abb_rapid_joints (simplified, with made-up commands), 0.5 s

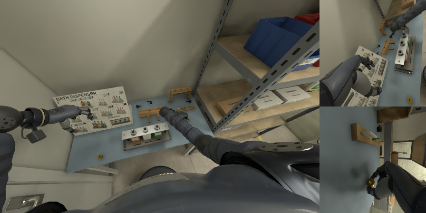R joints 21 8 -33 62 -26 -109 67, 424 -290 18, -58 -35 -73, 51 -86 0, 10, tips 15 29 124, 16 64 125, 7 43 68, -10 40 60, -21 39 55. L joints 6 49 7 129 71 -88 -12, 411 274 321, 0 0 -100, -71 71 0, 62, tips 15 -8 125, 24 -85 125, 6 -85 125, -10 -40 66, -21 -39 60. Torso joints 922. Base. Camera 121 -17 763, 56 -13 -82, -23 -97 0
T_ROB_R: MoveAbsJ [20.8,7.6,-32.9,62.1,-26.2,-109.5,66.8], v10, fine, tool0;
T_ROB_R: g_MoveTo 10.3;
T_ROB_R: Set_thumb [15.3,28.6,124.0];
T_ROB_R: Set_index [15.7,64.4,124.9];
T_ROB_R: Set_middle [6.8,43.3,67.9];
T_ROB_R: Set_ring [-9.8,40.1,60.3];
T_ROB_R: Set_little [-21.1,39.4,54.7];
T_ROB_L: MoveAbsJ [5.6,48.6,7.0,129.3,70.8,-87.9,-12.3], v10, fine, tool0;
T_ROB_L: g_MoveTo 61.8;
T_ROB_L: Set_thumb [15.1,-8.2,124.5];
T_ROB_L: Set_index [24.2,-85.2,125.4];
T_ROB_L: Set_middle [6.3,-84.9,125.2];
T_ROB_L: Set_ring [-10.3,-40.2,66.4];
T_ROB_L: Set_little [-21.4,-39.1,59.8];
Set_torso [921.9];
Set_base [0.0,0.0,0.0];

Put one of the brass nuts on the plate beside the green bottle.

T_ROB_R: MoveAbsJ [9.9,14.6,-28.8,84.1,-22.4,-102.4,74.0], v200, fine, tool0;
T_ROB_R: g_MoveTo 0.0;
T_ROB_R: Set_thumb [16.3,40.1,121.0];
T_ROB_R: Set_index [17.2,53.6,121.9];
T_ROB_R: Set_middle [6.9,43.3,63.5];
T_ROB_R: Set_ring [-9.8,41.1,57.3];
T_ROB_R: Set_little [-21.3,40.8,51.5];
T_ROB_L: MoveAbsJ [5.7,48.6,7.0,129.1,70.8,-87.9,-12.4], v10, fine, tool0;
T_ROB_L: g_MoveTo 61.5;
T_ROB_L: Set_thumb [15.0,-8.5,124.5];
T_ROB_L: Set_index [24.2,-86.0,125.4];
T_ROB_L: Set_middle [6.3,-84.8,125.2];
T_ROB_L: Set_ring [-10.4,-40.3,65.8];
T_ROB_L: Set_little [-21.1,-39.1,60.0];
Set_base [0.0,-0.1,0.0];
